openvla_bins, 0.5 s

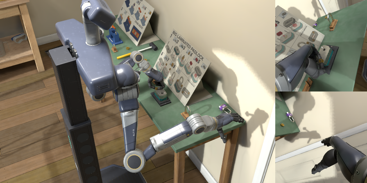R 430 179 1562, 61 64 47, 57 -77 29, 96, tips 15 -12 123, 21 106 124, 4 106 125, -13 107 122, -28 104 102. L 112 -14 2017, 5 76 64, -97 -13 23, 5, tips 17 -33 106, 18 -62 108, 6 -43 74, -10 -41 66, -22 -39 59. Base. Camera 1346, -5 -76 -64

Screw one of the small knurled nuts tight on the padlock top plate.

128 128 128 128 128 128 255 128 128 128 128 128 128 128 128 128 128 128 128 128 128 128 128 128 128 128 128 128 0 131 113 118 133 144 117 128 128 124 128 128 125 129 128 126 128 128 128
